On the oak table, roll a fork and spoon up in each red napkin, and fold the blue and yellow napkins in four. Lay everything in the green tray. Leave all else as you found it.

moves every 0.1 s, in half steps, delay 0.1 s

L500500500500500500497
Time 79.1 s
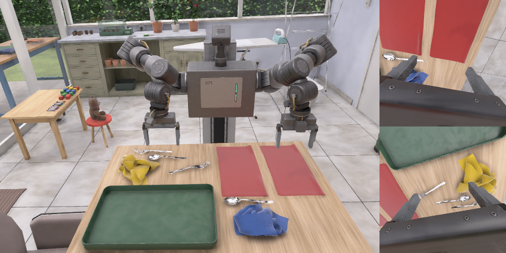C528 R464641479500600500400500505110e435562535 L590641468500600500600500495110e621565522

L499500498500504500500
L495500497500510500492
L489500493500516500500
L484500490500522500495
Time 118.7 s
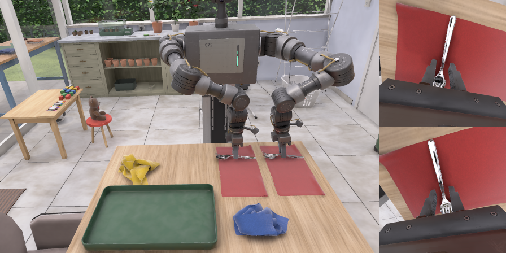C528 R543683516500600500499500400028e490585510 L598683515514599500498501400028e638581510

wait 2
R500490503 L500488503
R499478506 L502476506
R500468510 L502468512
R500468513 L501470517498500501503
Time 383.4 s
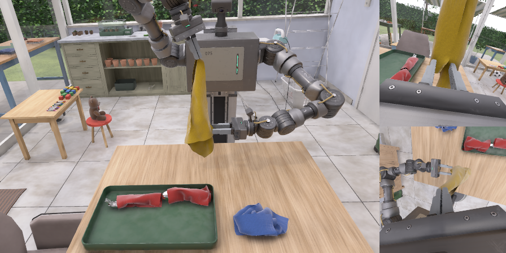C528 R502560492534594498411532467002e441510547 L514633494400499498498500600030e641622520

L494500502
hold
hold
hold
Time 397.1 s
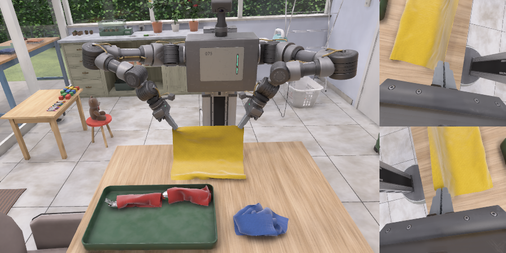C528 R475650528553585497495499400002e386569557 L548650525450586503505499600002e642576511

hold
hold
hold
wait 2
R500496503503500500500 L501496502503500500500
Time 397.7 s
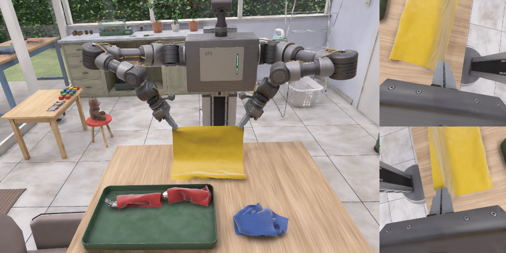C528 R475650528553585497495500400002e386569557 L548650525450586503505499600002e642577511

R499492506507500499500 L501492504506500501500
R501486507510500500500 L501486507510500500500
R501482507513500500500 L500482510514500499500
R500478510516500500500 L500478510516502497500
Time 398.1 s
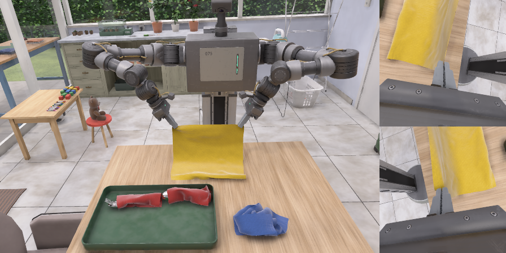C528 R475648529553585501495505400002e386568557 L548648526450586507505495600002e642576511

R500478513517500499500 L500478510517502499500e501480504
R500478513517500499500 L500478513517500499500
R502478512517500499500 L500478513517500499500
R502476512517498499500 L500476513517500499500
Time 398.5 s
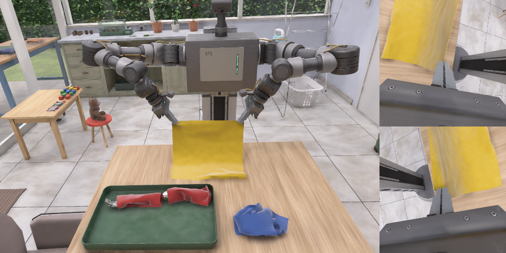C528 R475644531554584510495516401002e387566556 L548644528451585517505483598002e643572512

R502478512517498499500 L502478512517500499500
R500480510514500499500 L500480510516500500500
R499484508514500499500 L499484508513500500500
R501488507510500500500 L501488507510500500500
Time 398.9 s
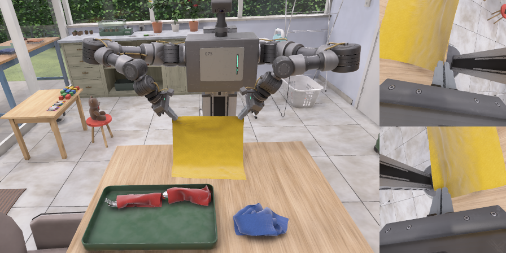C528 R475640534554582519495526404002e388563555 L548639530451583526505473596002e644571513

R501490504507500499500 L499490506507500499500
hold
R500498500502500499500
hold
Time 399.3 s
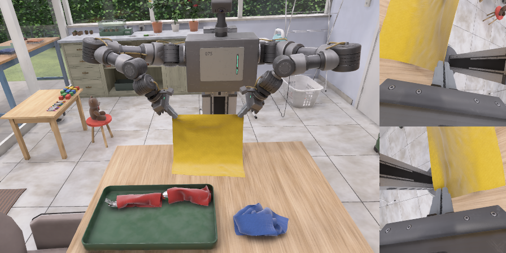C528 R475638534554581523495530405002e388563555 L548638531451582530505469595002e644570513

hold
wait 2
R498500501503500500500 L502500512503500500500
R498500501504500499500 L502500522504500499500
R500500500506500501500 L502500527504500499500
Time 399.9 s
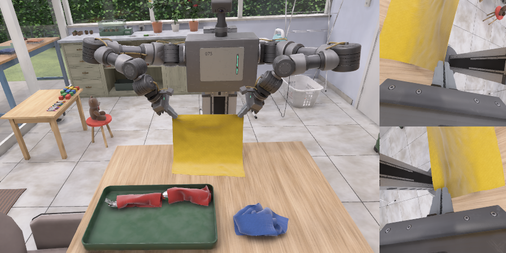C528 R475638534555580523495531405002e388563555 L548638531451582530505468595002e644570513

R500502500504500499500 L501502523504500499500
R500512500503500500500 L500512510
R499524498 L500524497503500500500
R500534497e504510486 L500536487
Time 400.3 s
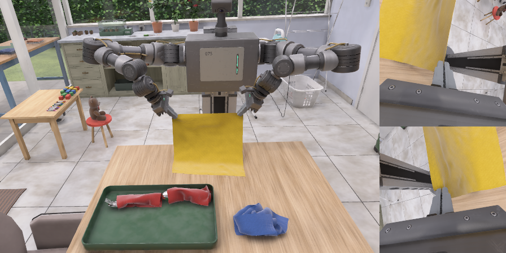C528 R475639534555580526495534406002e388563554 L548638535451581532505466594002e644571513

R501542494e509514482 L499542480
R501540492 L499540477
R498534488 L498534476
R497526484 L498526473
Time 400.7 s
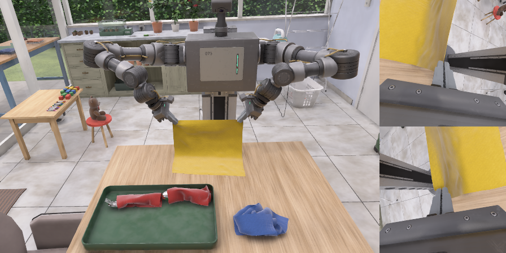C528 R475646533555580526495534406002e390566551 L548646532451581533505465594002e643577512

R498524478503500500500 L499524470500500500500
R498524473 L499524467503500500500
R499524470 L498524466
R497524471 L498524466e489508496
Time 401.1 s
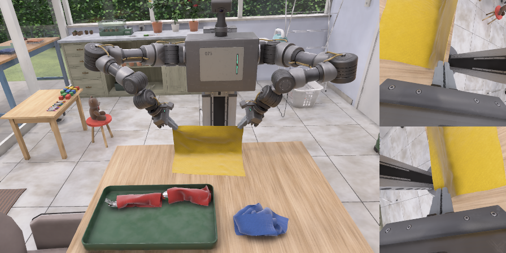C528 R475651529555579527495535406002e392569547 L548651526451581533505465593002e642581511

R497524474502500499500 L497524468502500499500e488504492
R497524474 L497524468
R497524471 L497524468
R499524470501500502500 L497524468
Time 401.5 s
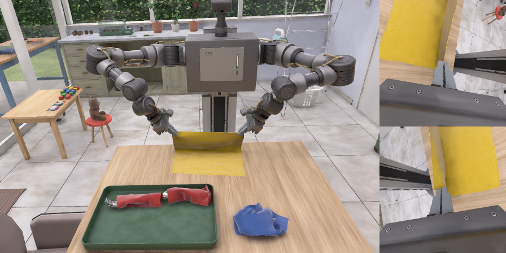C528 R474656524555579528495536407002e394571543 L548656520452580535505463593002e640582510

R500526472503500500500 L499526470503500500500
R499526470 L499526470
R499528470e519510476 L499526470
R497526468501500502500e522504474 L497526468
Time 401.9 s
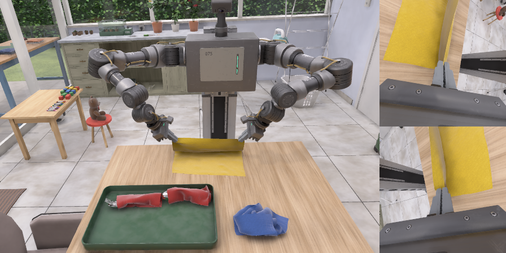C528 R474662517555578529496537407002e398574538 L547662513452580536506462592002e637586508

R497526468 L499526470502498499500
R499522470 L500524474
R498520476502500499500 L498520478
R498516481 L497516484
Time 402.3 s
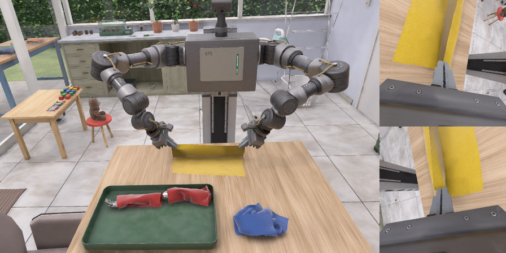C528 R474666512554579530495538408002e402576534 L547666508452580536505461592002e634587508

R497512487 L498510488
L499504493501500502500
R500502497
L500500500
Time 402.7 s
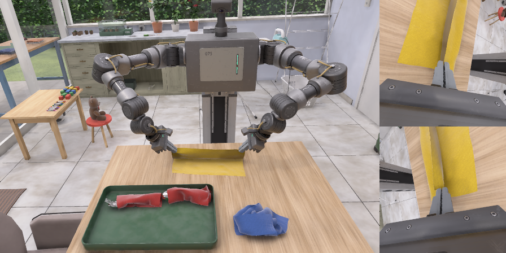C528 R474669509555578530496539408002e404577532 L547668505452580536505461592002e633589507

hold
hold
R500502497 L499504493
R501506494503500500500 L500506484502500499500
R500512490e505522493 L499512477
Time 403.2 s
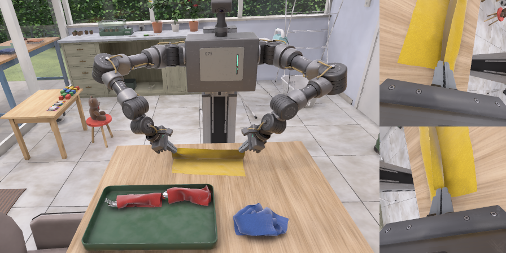C528 R474669509555578530496538408002e404577532 L547669505451579537505461592002e633589507

R498516488504500499500 L498514473504500499500
R500520487504500499500 L499520470
R501520486504500499500 L499520467504500499500
R502522483503500500500 L499524467504500499500
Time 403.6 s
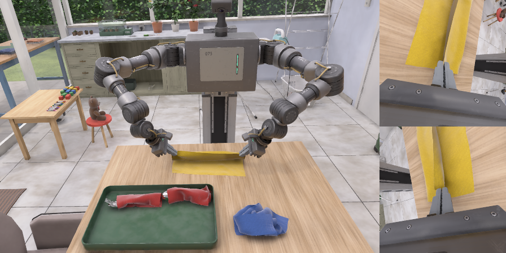C528 R474672507555577532496541409002e406581530 L546671500452579538505459591002e629590506

R500522484503500500500 L499524467
R500524484503500500500 L499524470503500500500
R500526484506500501500 L499524470503500500500
R500528484 L499526470504500499500
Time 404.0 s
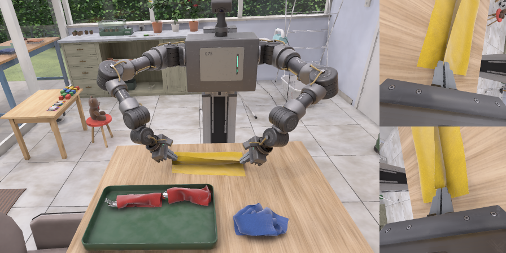C528 R474676503555576534496543410002e409584527 L546676493452578540505456590002e623592504

R499528483503500500500 L500528472504500499500
R497526484503500500500 L498526476
R499522486 L498522481
R500516490503500500500 L499518486502500499500
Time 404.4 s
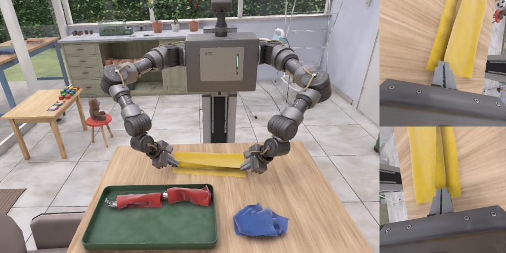C528 R474682500555575536496545411002e414588524 L546681488452577543505454589002e616595503

R499512493 L501512489
R500508497 L501508494
hold
hold
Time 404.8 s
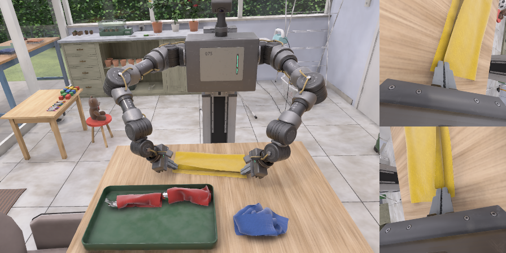C528 R474684499555575537496547412002e417590522 L546684485452577543505453588002e612597502

L500498500501500502500
hold
L500500500
hold
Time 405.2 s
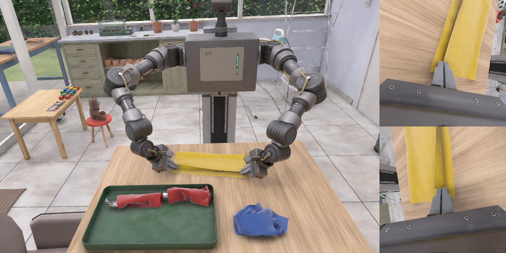C528 R474684499555575537496546412002e417590522 L546684485452576544505453588002e612597502

R500498503500500500510 L501500502500500500510
R501498504500500500507 L501498504500500500507
R499496506502500499512 L499496506500500500508
R501496507 L501496507
R499496506500500500509 L501496507500500500505
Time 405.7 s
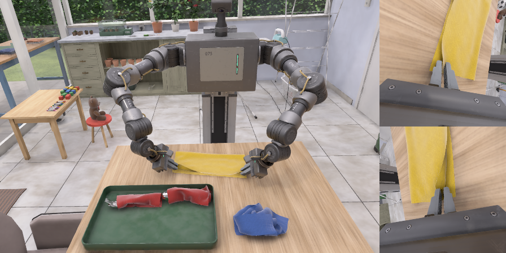C528 R474684499555575537496547412007e416590523 L546684486452576544505453588011e613597502

R501498504
R500498497 L500496497
R497498487 L503496487
R494498477 L508492478
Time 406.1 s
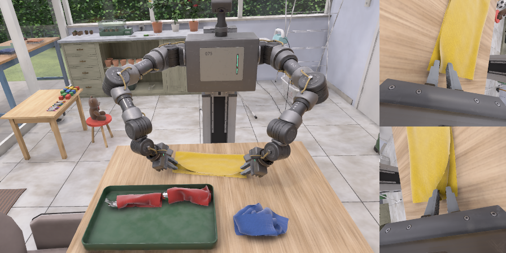C528 R474683500555575537496547412016e415590523 L546683487452576543505453588016e614596502

R493496470 L512490474
R493492470 L514484473
R490484472 L516480476
R487478477500500500503 L521474478
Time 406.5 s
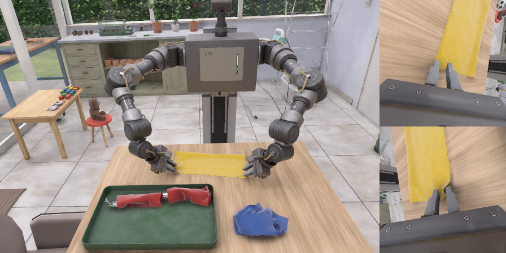C528 R473683495555575537496547412016e419589521 L548681482452576544505453588016e611595502

R485472479 L522470482
R483464480 L523464484500500500503
R482456484 L524462488
R483454488 L525458490
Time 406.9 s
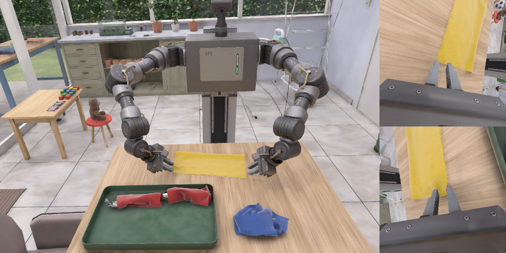C528 R470676490555575537496547412019e420584520 L553675478452576544505453588016e613589502

R484456493 L522460492
R485462497 L518466493
R489468499 L513474497
R492480499 L508484501
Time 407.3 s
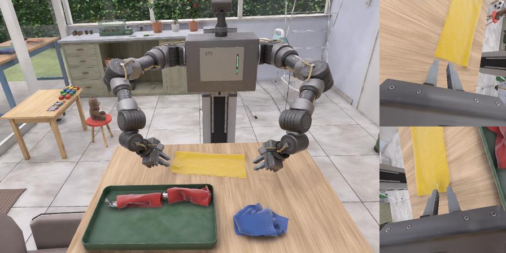C528 R467669488555575537496547412019e419580520 L557668476452576543505453588019e615584502

R497490500 L504492502
hold
hold
hold
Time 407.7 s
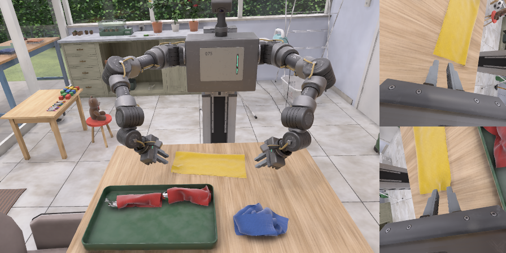C528 R466666488555575537496547412019e419578521 L558666477452576544505453588019e617583502

R505498503496496501500 L506494495497494497500
R511496504490490500503 L517484489495488494503
R519494505486484501500 L526476481494482492500
R525492505483482501500 L530472480492478491504
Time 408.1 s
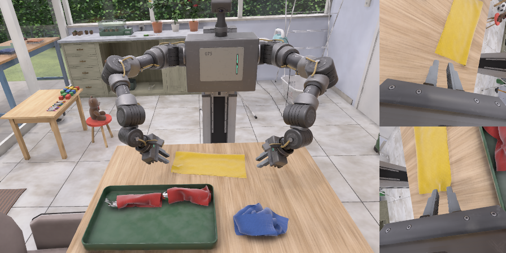C528 R467665488554576536499543410021e418577521 L560664475452578540499454589021e619582503

R531492506480478501500 L535468476491474489500
R534492506478476502500 L536466475490472488500
R538494508477474501500 L535466473489472486500
R538494508477476501500 L534468475489472486500
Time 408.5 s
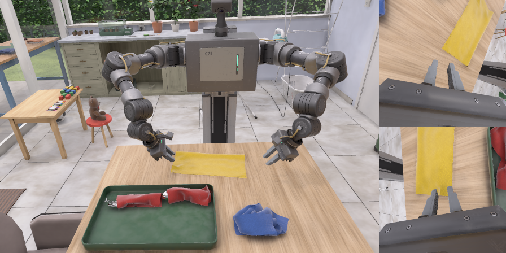C528 R473664490547582533513530406022e419574521 L567658470452584526480461590023e629577506

R538494508477476501503 L532470473490472488500
R539494507477476504500 L530472473490472488504
R542496507477474504500 L530476473490470488500
R542496507478474502500 L527476473489472486505
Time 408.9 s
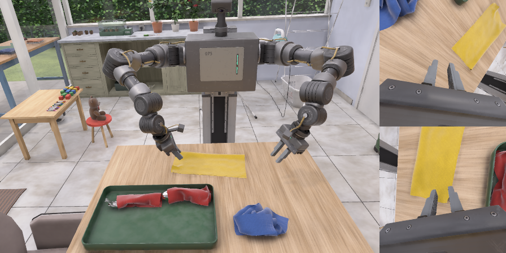C528 R482663492540588526531514406025e422569520 L574652465457590509457471586027e638572510

R543498508477474501500e524480491 L525480474489472486500
R546498509477476501500 L521482472490472488500
R546498509477476501500 L517486473490470488500
R546498506477476501503 L515490474490472488500
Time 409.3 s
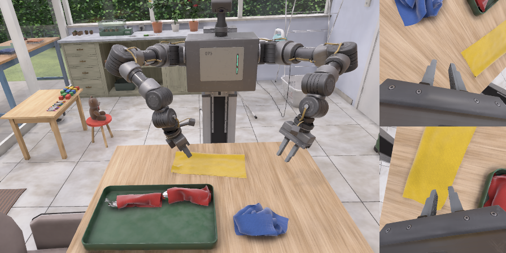C528 R490663493536591520545502411025e425566519 L578648460464593496441480578028e640569511

R548500507478476502500 L512496474493472488500
R549500509478476502504 L511498473495470491500
R550498508477474501500 L508500472499468493500
R550498508477474501500 L507500474501468494500
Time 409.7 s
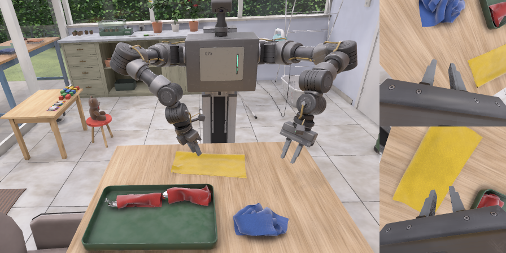C528 R499663495533594512559489420029e431564517 L581647455472595486425488566028e639568511

R550500508480474504500 L507500474503468495500
R552502509482474507500 L507500474505468496500
R555504507488472510500e574482480 L507500474503466497500
R558506507492472512503e587484480 L505502475503466497500
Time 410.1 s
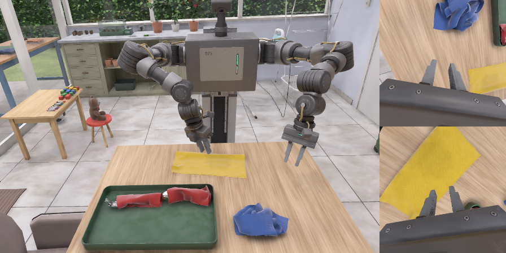C528 R509663496529596505573481434029e439562514 L582647449479596483412489547028e635568509

R558510507496470514500e594488482 L507502474502468496500
R559514508494470515500 L504502473503468495500
R562520509494470515500 L504502473505468496500
R565522509493472514500 L501502473505468496500
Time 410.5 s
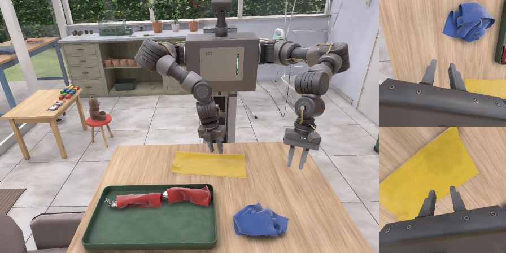C528 R521665498518598505587487452032e457560510 L584648444485597481404491526028e630569507

R566524508496472514500 L504502473503468497500
R569526508494470515500 L501502473502468496500
R569528508494470515500e606526506 L503504472503466495500
R570528509493470514503e594540507 L501506473503466495500
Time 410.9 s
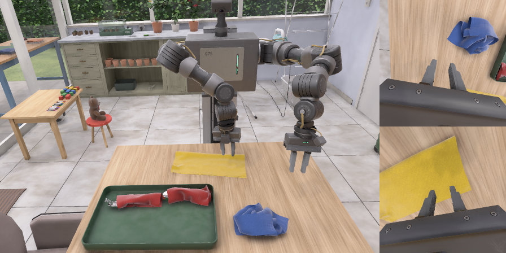C528 R534670500507600504595495471032e478562510 L584648439492598481400492504028e622570504

R562526509495474512500e580544509 L499506477503470497500
R552524506496478511500e571544511 L499506480503476497500
R542518504496482508500e556534511 L499502483502482499500
R531512503497488505500e539526509 L498502488500488497500
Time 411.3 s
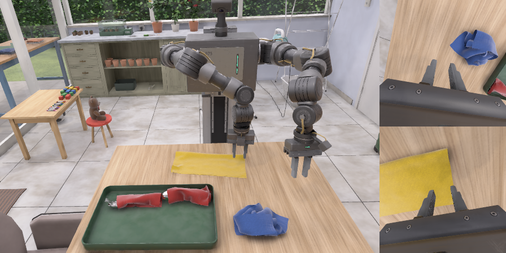C528 R546675501498600502599502487035e495570512 L584650434497598482401494484028e612571502

R517506502
R505502503498498501500
L500498500500498500500
hold
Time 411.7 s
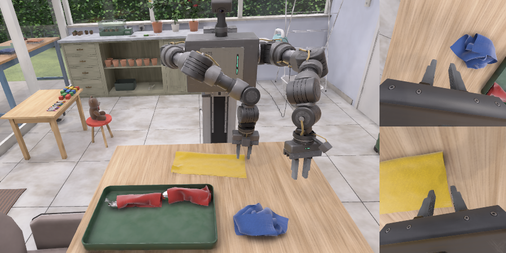C528 R549676502496600500600504492035e501574513 L584650433499598482402495480028e608572501

hold
R499506498
R499514498e497520497
R500526500e496534495
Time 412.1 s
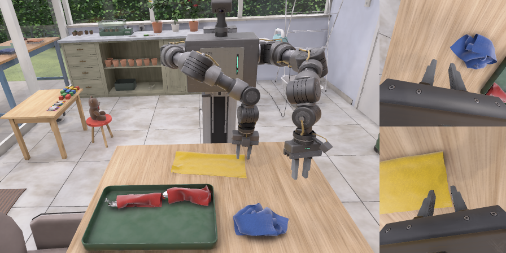C528 R549677502496600500600504492035e501574513 L584650433499598482402495480028e607572501

R500532500e497540497
R498536501e496546495
R500532500e497542497
R500526500e499536498
